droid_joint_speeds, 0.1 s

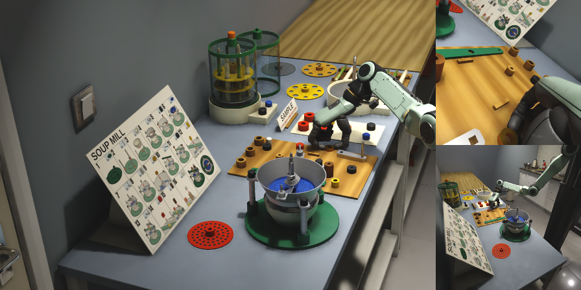R joints 40 25 74 39 -90 -64, 593 -243 5, -3 12 -99, 86 50 4, 12, tips 23 33 129, 24 76 131, 8 52 87, -14 49 77. Torso joints 707. Base. Camera -66 1457 1059, 46 -74 -49, -87 -50 -6

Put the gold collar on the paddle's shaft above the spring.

[0.00, 0.00, 0.02, 0.00, -0.02, 0.01, 0.93, 0.000, 0.000, 0.000, -0.002, -0.010, -0.006, 0.000, 0.001, -0.016, 0.000, 0.000, -0.012, 0.000, 0.000, 0.000, 0.00]
